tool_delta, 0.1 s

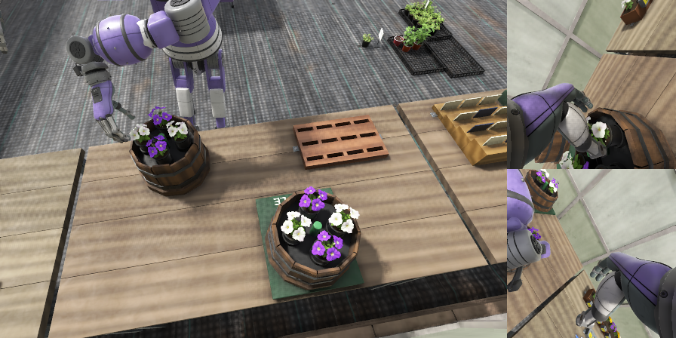R -594 334 567, -34 93 -16, 43 0 -90, 77, tips 15 1 124, 21 93 125, 4 92 125, -13 93 122. L -411 603 518, 37 93 -3, 8 0 100, 76, tips 15 -1 125, 21 -92 125, 4 -92 126, -12 -93 122. Base. Camera 838, -2 86 51, 100 3 0

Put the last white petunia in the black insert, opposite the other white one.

R500500500500500500501t500499500i500501500m500500500r500500500 L496500462500500500501t500501500i500500500m500499500r500500500 B500500500
